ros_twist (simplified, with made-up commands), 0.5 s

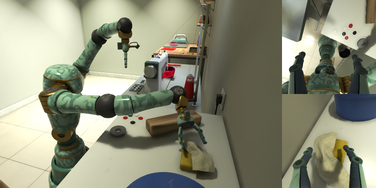R 569 -415 1009, 14 -76 -64, -98 -4 -17, 60, tips 0 -38 100, 0 33 101. L 358 -16 1174, 0 0 -100, 0 -100 0, 83, tips 0 50 96, 0 -49 97. Camera 375 -832 1365, 6 92 -40, 100 -7 0

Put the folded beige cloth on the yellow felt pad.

right_twist: {linear: {x: -0.007, y: 0.082, z: 0.036}, angular: {x: -0.02, y: 0.08, z: 0.80}}
right_gripper: {position: 0.083}
right_thumb: {thumb_x: 0.000, thumb_y: 0.005, thumb_z: 0.004}
right_index: {index_x: 0.000, index_y: -0.007, index_z: 0.004}
left_twist: {linear: {x: 0.000, y: -0.001, z: 0.000}, angular: {x: 0.00, y: 0.00, z: 0.00}}
left_gripper: {position: 0.083}
left_thumb: {thumb_x: 0.000, thumb_y: 0.000, thumb_z: 0.000}
left_index: {index_x: 0.000, index_y: 0.000, index_z: 0.000}
